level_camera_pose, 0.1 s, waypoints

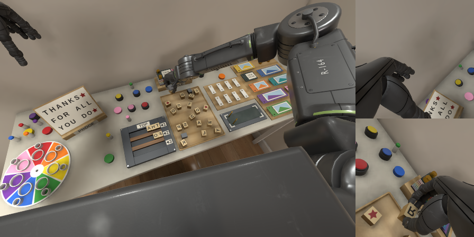R -30 507 438, 2 100 -2, -62 2 78, 22, tips 13 22 104, 19 57 105, 5 56 105, -8 33 52, -17 33 47. L -346 198 296, 0 100 0, 22 0 -98, 81, tips 13 10 103, 18 -89 104, 3 -90 105, -11 -90 102, -24 -88 86. Base. Head -13 61. Camera 592, 0 88 48, 100 0 0
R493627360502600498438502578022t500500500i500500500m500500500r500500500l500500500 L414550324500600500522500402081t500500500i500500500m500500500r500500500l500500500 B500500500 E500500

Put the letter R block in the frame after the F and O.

R487626346522597495405523520007t501511497i499495499m500494498r500500498l500500497 L413550324 E503498
